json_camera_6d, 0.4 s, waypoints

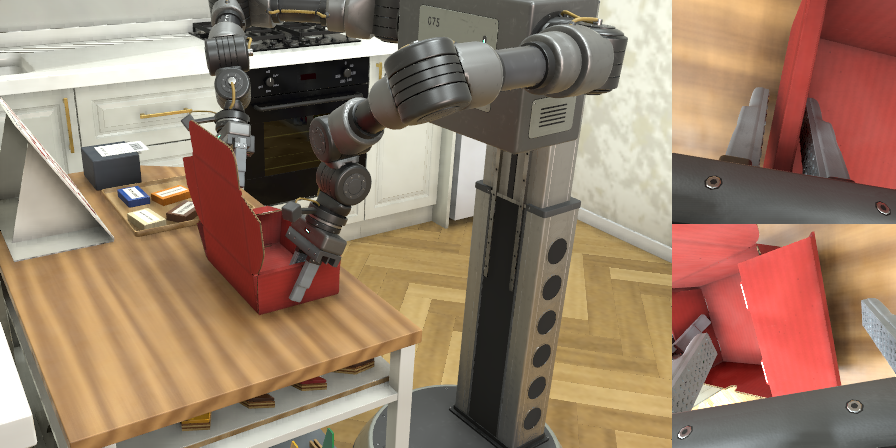R -208 -68 1473, 0 97 -24, -42 22 88, 110. L -74 113 1290, -42 90 14, -50 -36 79, 24. Base. Camera 657, 1 -91 -41
{"right": {"position": [-0.208, -0.068, 1.473], "rotation": [-0.909, -0.102, -0.405, -0.418, 0.217, 0.882], "gripper": 0.110}, "left": {"position": [-0.074, 0.113, 1.290], "rotation": [-0.759, -0.259, -0.598, -0.500, -0.357, 0.789], "gripper": 0.024}, "base": [0.000, 0.000, 0.000]}

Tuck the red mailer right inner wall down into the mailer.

{"right": {"position": [-0.207, -0.065, 1.473], "rotation": [-0.907, -0.104, -0.407, -0.420, 0.218, 0.881], "gripper": 0.110}, "left": {"position": [-0.074, 0.120, 1.293], "rotation": [-0.755, -0.265, -0.599, -0.499, -0.359, 0.789], "gripper": 0.024}, "base": [0.000, 0.000, 0.000]}
